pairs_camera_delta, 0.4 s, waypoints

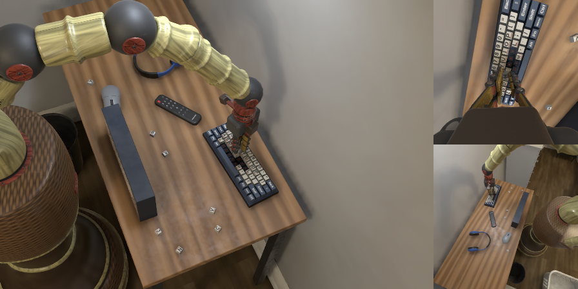R 68 4 1560, -5 52 85, -70 59 -40, 15. Base. Camera 1401, 5 -52 -85

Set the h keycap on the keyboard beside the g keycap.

position x=+6 y=+20 z=-7 rotation rx=-0.7 ry=+8.0 rz=+13.3 grip=-1 | base forward=+0 left=+0 turn_left=+0.0
